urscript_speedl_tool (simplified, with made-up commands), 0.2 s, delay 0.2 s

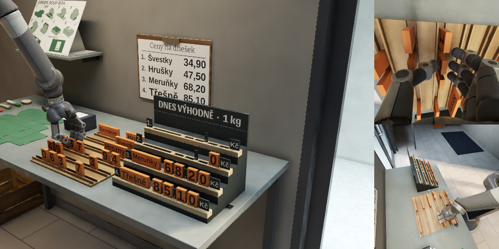R -498 600 1453, 13 98 12, 56 -17 81, 20, tips 0 -7 173, 30 39 178, 0 36 178, -30 37 178. Camera 1517, 0 34 94, 100 0 0

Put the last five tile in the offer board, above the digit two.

speedl(in_tool([0.000, 0.000, 0.000, 0.00, 0.00, 0.00]), a=5)
rq_move(222)
set_thumb([0.000, 0.000, 0.000])
set_index([0.000, 0.000, 0.000])
set_middle([0.000, 0.000, 0.000])
set_ring([0.000, 0.000, 0.000])
